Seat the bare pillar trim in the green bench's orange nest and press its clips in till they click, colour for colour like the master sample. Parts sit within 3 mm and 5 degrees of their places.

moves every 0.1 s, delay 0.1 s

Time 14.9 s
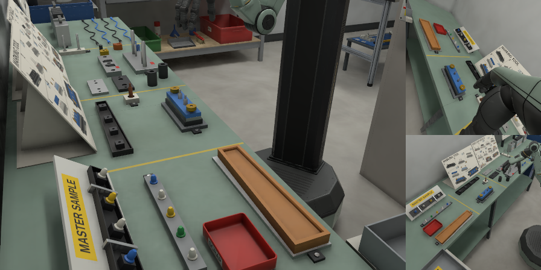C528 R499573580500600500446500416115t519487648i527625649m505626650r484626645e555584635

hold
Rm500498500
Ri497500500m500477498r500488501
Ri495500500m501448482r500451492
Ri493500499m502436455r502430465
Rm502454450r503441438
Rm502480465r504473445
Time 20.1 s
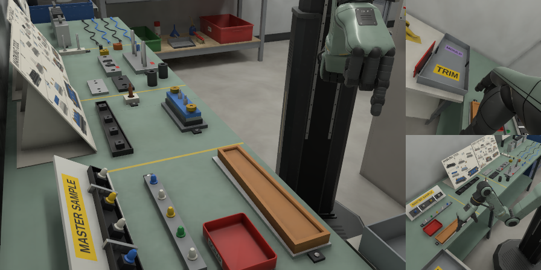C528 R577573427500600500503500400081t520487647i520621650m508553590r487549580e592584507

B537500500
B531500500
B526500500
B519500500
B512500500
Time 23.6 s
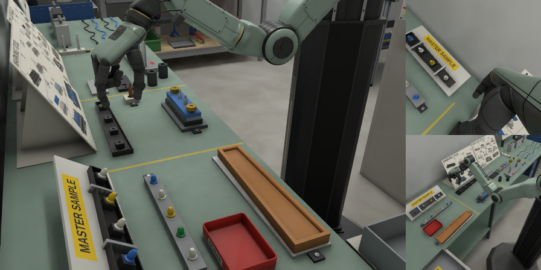C528 R452590467500600497420499440038t520517649i519596650m508552590r487549580e548571511

R471511553501511501500
R475519552501510501500
R479525549501509502500
R485530540501508501500
R490533530501506501500
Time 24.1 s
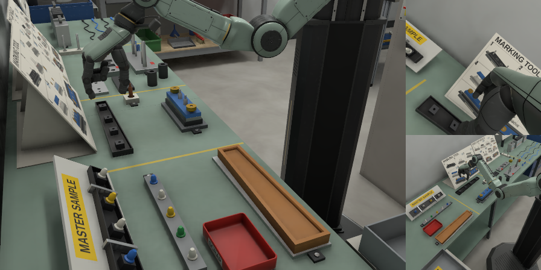C528 R437601497499600498409499458038t520517649i519596650m508552590r487549580e544570524

R494532520501503501500
R497529513501502501500
R498522508500502501500
R498514506
R499506504
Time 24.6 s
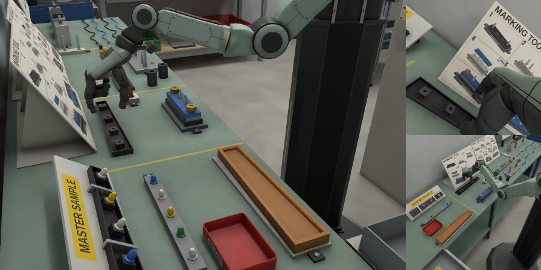C528 R434614505499600499408498462038t520517649i519596650m508552590r487549580e546572527

hold
hold
hold
hold
R501508500
R501517500500501500500
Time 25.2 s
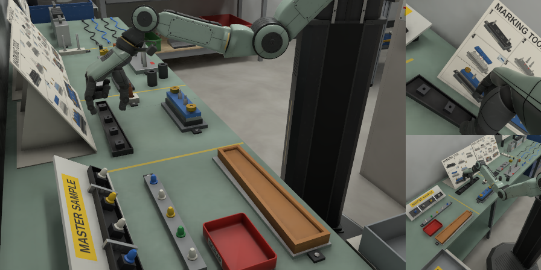C528 R434617505498600499408498462038t520517649i519596650m508552590r487549580e546573527

R501522500
R500522499
R500518500
R501512500
R501506500
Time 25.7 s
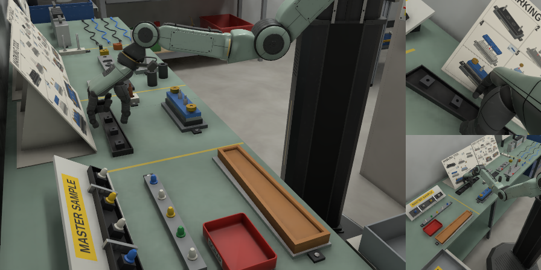C528 R434627505498600499407498462038t520517649i519596650m508552590r487549580e547574527

hold
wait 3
Rt500503500i500496500
Rt500504500i500495500
Rt500505500i500495500
Rt500504500i500494500
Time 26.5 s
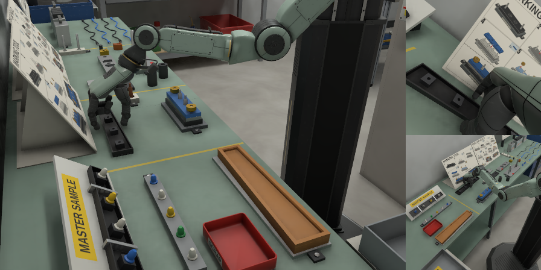C528 R434627505498600499407498463035t520519649i519593650m508552590r487549580e548574527

Rt500504500i500494500
Rt500504500i500494500
Rt500505500i500494500
Rt500501500i501493500
Rt501505499i501494499m500500499r500500499
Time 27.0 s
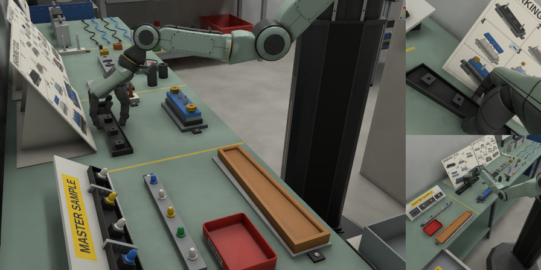C528 R434627505498600499407498463026t519524649i520586650m508552590r487549580e548574527

Rt501514497i502486497m500500496r500500497
Rt502524494i503480494r500500496
Rt502525494i503478494m500500496
R500494500t502525494i504476493m500500496r500500496
R500485500i503476493m500500496
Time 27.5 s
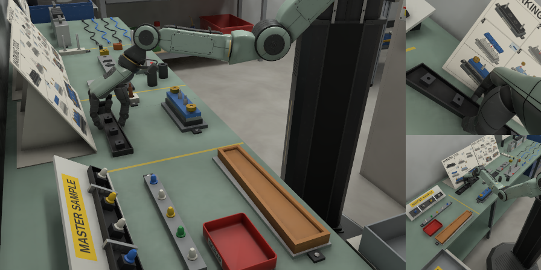C528 R435627505498600499407498463023t520526649i520584650m508553585r487549576e548574527

R504474497m500500496r500500497
R510465492m500500496r500501497
R520467484
R531477475m500500497r500501497
R540489468m500500497r500501497
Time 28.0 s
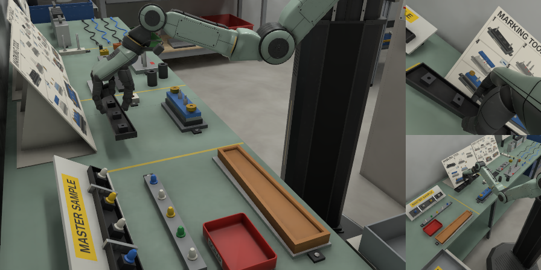C528 R443612499497600499407497463023t520526649i520584650m508553579r487550571e553578525

R542496466
R542499465m500501498r500501498
R542500466
R543501466
R543501465
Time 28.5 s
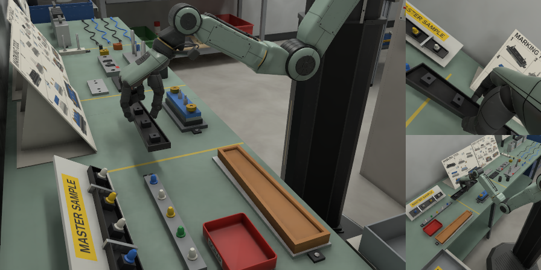C528 R466611480497600499407497463024t520526649i520584650m508554576r486551568e569588519

R543500465
R542500466
R542501466
R542501466
R542500467
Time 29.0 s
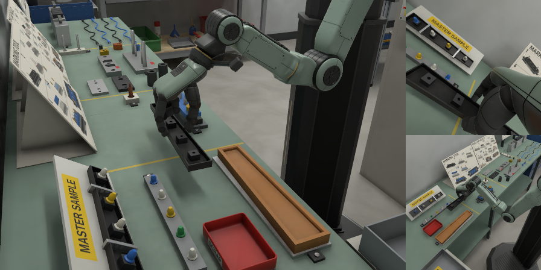C528 R489611461498600499407497463024t520526649i520584650m508554576r487551568e584593515

R542499466
R542500466
R541500466
R541500467
R541500467
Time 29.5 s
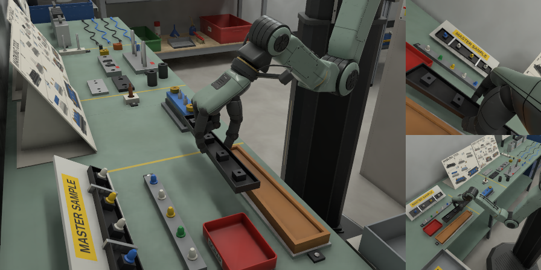C528 R512611442498600499407497463024t520526649i520584650m508554576r487551568e594595511

R541500467
R539501469
R533505473
R526510479
R517512487
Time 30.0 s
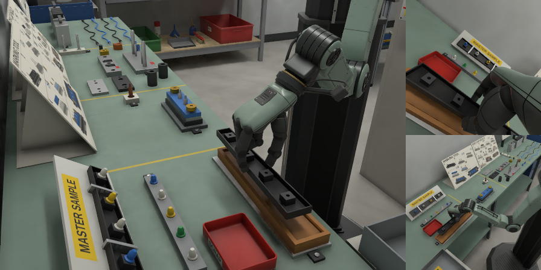C528 R530612427497600499407497463024t520526649i520584650m508554576r487551568e598595508

R508513494
R502510499
hold
hold
hold
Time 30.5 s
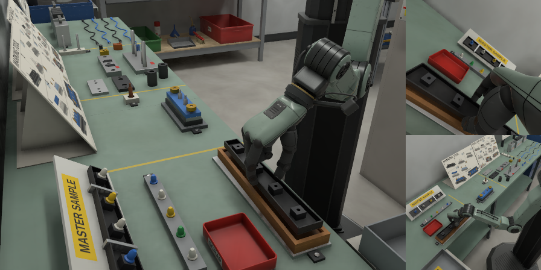C528 R533617425498600499407498463024t520526649i520584650m508554576r487551568e601595509

hold
R500504500
R500507500
R500507500
R500505500
hold
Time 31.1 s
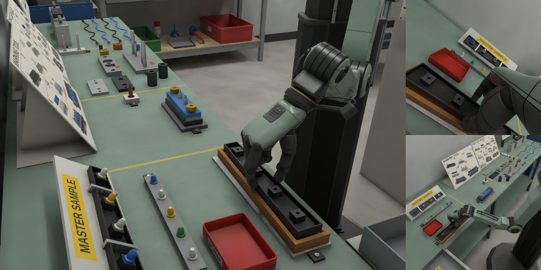C528 R533620425498600499407498463024t520526649i520584650m508554576r487551568e601596510

hold
Rt501519496i503482495r500501500
Rt500506499i501494499r500501500
Rt500499500i500501500r500499500
Rr500499500
R500499500t500499500
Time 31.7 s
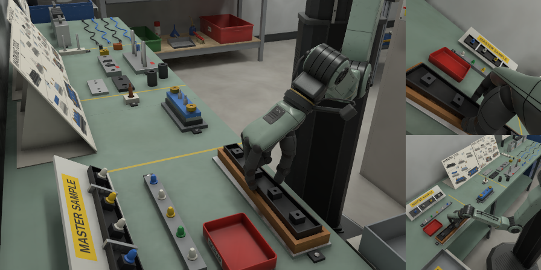C528 R533620425498600499407498463027t520524649i520586650m508554576r487551568e601596510

R500498500i500501500
R500496500t500498500i500502500
R500494500t500495500i500507500m500499504r500499503
R500493500t500496500m500498508r500499506
R500492500t500498500m500498509r500499506
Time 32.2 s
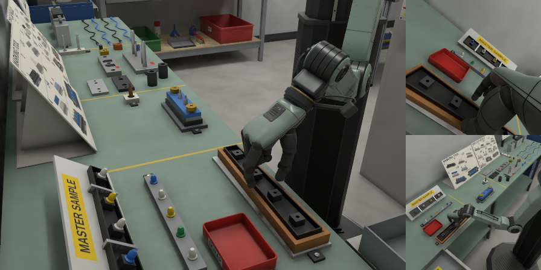C528 R533618425498600499407498463032t519520649i520590650m508553578r487550569e601595509

Ri500501500m500500508r500499507
R500498500m500501505r500499506
Rt500501500m500501504
Rr500500502
R500499500t500502500i500498500r500500501
R499491499t500505500i500494500
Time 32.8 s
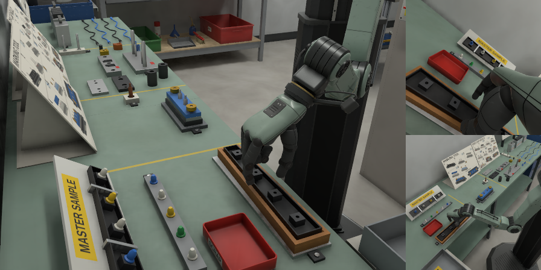C528 R533617425498600499407498463033t519520649i520593650m508552589r487549579e600595508

R495482498t500508500i500491500
R483479494t500511500i501490500
R470481489500499501500t500511500i501489500
R459487485t500505500i501494500
R452495483500500502500t500503500i500496500
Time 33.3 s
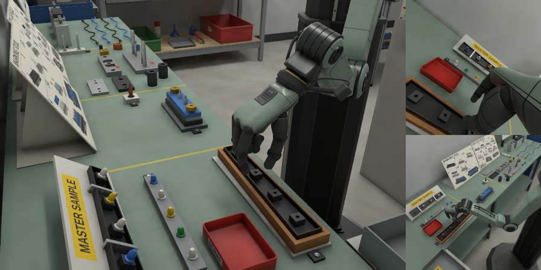C528 R526608422497600499408497462016t520531649i520581650m508552589r487548579e595592502

R451498482t500501499i500497499
R452499482499500502500t500508498i501490498m500500498r500500498
R451501483t500502500i500499500m499500500r500500501
R452505483498500502500t500503499i500497499m500500499r500500499
R458514485498500503500t500498501i499505501m500500501r500500501
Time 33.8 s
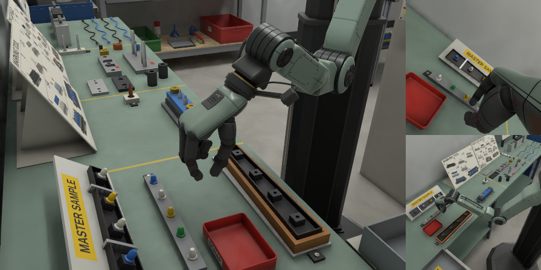C528 R499607412496600499408496462005t520538648i521572649m508552588r487548579e579583490

R468524488
R482529493
R494529497
R500524500
R501517501
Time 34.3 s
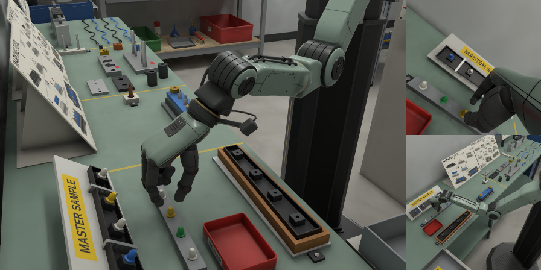C528 R484619407494600498408494462009t520536649i521576650m508553589r487548580e571577486

R501509501
hold
hold
Rt500502500i500498500
R501500499t500506500i501495500
hold
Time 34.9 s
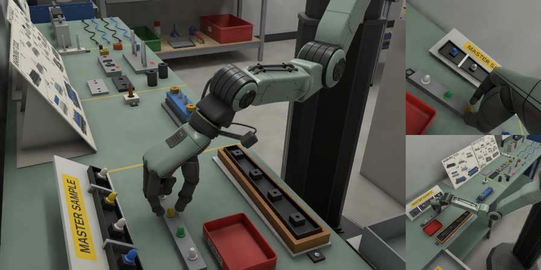C528 R484624407493600498408493462008t520537649i521575650m508553589r487548580e572578487

Rt500505500i501495500
Rt500504500i500495500
Rt500502499i500498499
Rt501507497i501493497m500500498r500500498
Rt501513495i502488495m500500496r500500496
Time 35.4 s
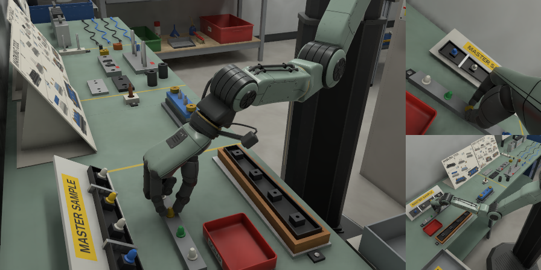C528 R484624407493600498408493462001t520542649i521571650m508553589r487548579e572578487

R500499500t501515495i502486495
R500491500t501514496m500500496r500500496
R501481501m500500496r500500497
R506470503m500500496r500500497
R512465508m500500496r500501497
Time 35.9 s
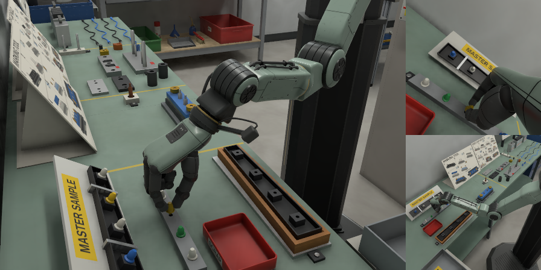C528 R484620407493600497408493462000t520543648i522570649m508553584r487549574e572578487

R524471515
R536480522m500500496r500501497
R542490526
R544497527m500500497r500501497
R544501528m500501498
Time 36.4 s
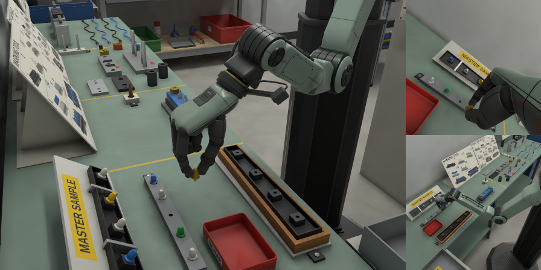C528 R501606418492600497408492462000t520543648i522570650m508553578r487550569e584588496

R544502527
R542503526m500501499r500501499
R538503524
R532506520
R525509515
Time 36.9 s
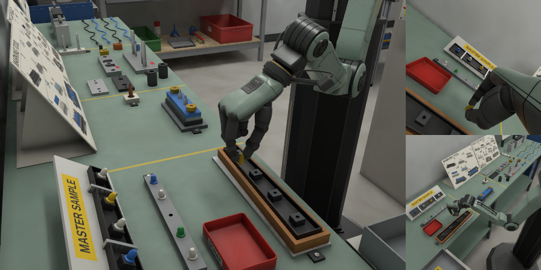C528 R522606431492600497408492462000t520543648i522570650m508554576r487551567e597595508

R514511509
R506512504
R502508501
R501502500500500500500
hold
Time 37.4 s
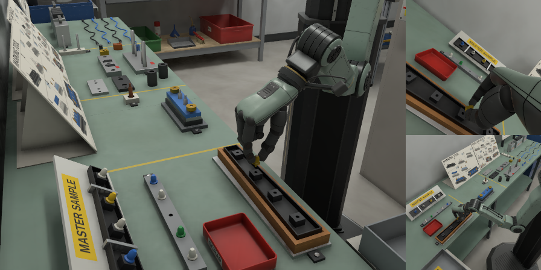C528 R529611435493600497408493462000t520543648i522570650m508554576r487551567e603597515

R500500500
hold
R500502500
R501505500
R502506500
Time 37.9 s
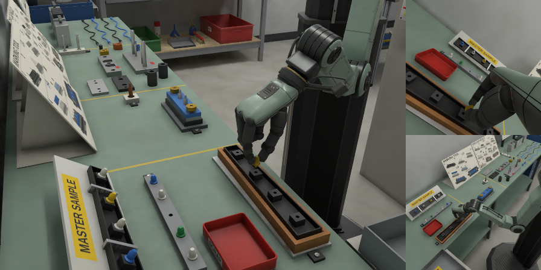C528 R530612435493600497408493462000t520543648i522570650m508554576r487551567e603597515

R501506500
R500506500
R500505500
R500505500
R500506501
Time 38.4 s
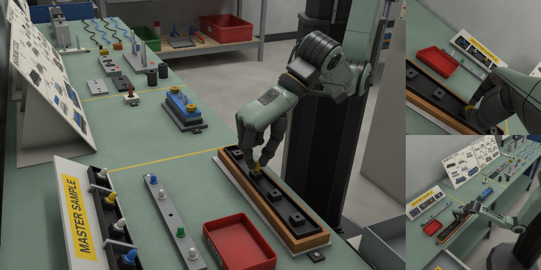C528 R530616435493600497408493462000t520543648i522570650m508554576r487551567e604597516

R500506501
R500505500
R500505500
R500507500
R500509500
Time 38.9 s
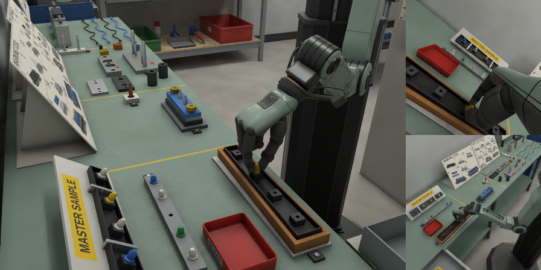C528 R530617435493600497408492462000t520543648i522570649m508554576r487551567e604597517

R500511500
R499500499500500500500
R500499500
hold
hold
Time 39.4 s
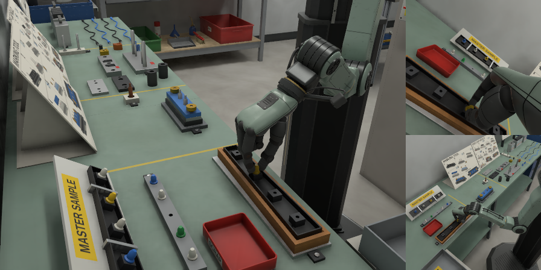C528 R530617435492600497408492462000t519543648i522570649m508554576r487551567e605597518

R500501500
hold
R500501500501500500500t501509497i502490497
R500500500t500503499i500497499
Rt500499500i500501500
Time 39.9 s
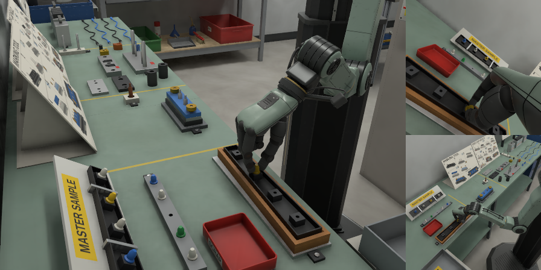C528 R530617435492600497408492462000t519543648i522570650m508554576r487551567e604597517

hold
R500500500t500499500i500501500
Rt500499500
R500497500t500497500i499503500
R500488500t500496500i499504500
R496480499t500497500m500500501r500500501
R483478495t500498500i500501500m500501504r500498506
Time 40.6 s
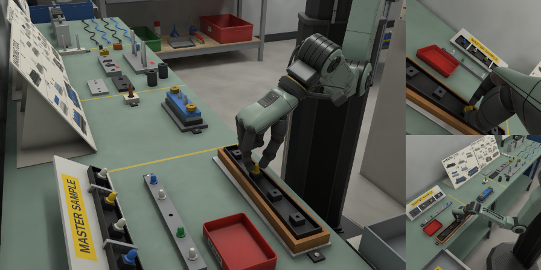C528 R530614435492600497408492462007t519538648i521575650m508554576r487551567e603597515

R468480491t500498500m500498508r500497508
R456488488i500501500m500498509r500497508
R450495486m500499507r500499506
R448498485m500501504r500500504
R449500485m500500503
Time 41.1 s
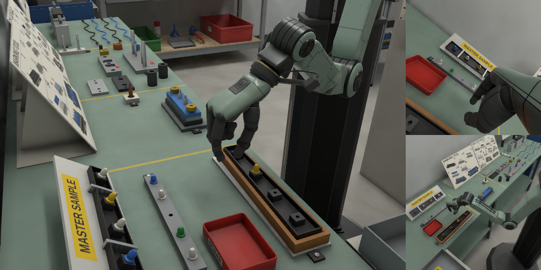C528 R508607429493600498408493462009t519536648i521577650m508553586r487548578e587591502

R449501486
R450504486m500500502r500500501
R455514488
R465524490
R481530495499500501500
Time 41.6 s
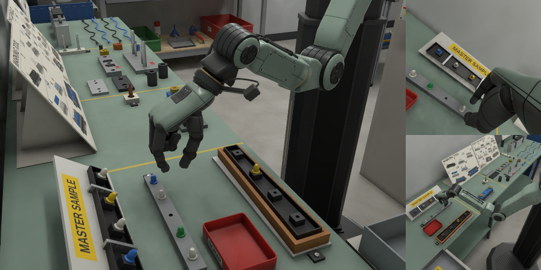C528 R482611422494600498408494462009t519536648i521577650m508553589r487548580e572581493

R494529498
R500524500
R501517500
R501509500
hold
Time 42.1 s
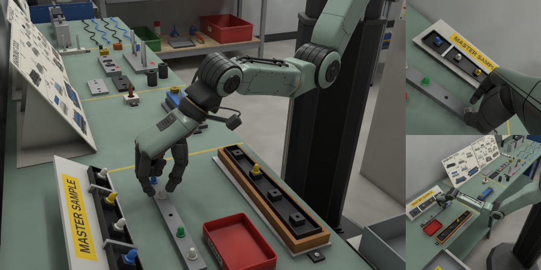C528 R478623421493600498408493462009t519536648i521577650m508553589r487548580e572582494

hold
Rt501499500
Rt500502500i500497500
Rt500503500i500496500
Ri500496500
Rt500503500i500496500
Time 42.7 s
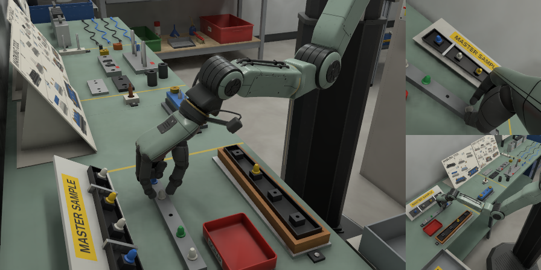C528 R479624421493600497408492462006t519538648i521574650m508553589r487548580e572582495

Rt500503500i500496500
Ri501495500
Rt500503500i501495500
Rt500502500i500497499
Rt501508498i501492497m500499498r500500498
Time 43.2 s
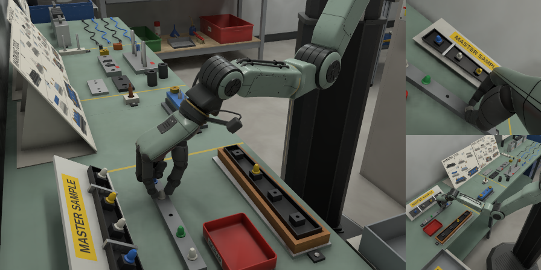C528 R479624421493600497408492462001t519540649i522569651m508553589r487548580e572582495

Rt501513496i502487495m500500496r500500496
R500494500t501514495i502487495
R500485501t501515495i502486495m500500496r500500496
R503474503m500500496r500500497
R509466507t502514496m500500496r500500497
